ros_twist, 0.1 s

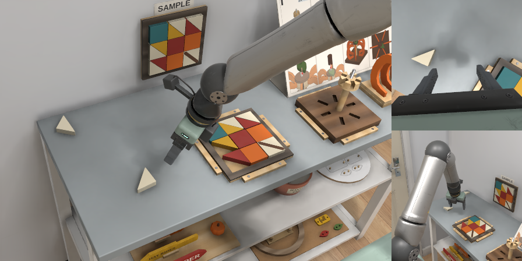R 515 305 66, 28 18 -94, 56 -83 1, 79. Camera -87 681 823, 58 -40 -70, -50 -86 8

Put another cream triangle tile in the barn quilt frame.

twist: {linear: {x: -0.013, y: 0.198, z: -0.026}, angular: {x: -0.01, y: 0.01, z: 0.59}}
gripper: {position: 0.079}
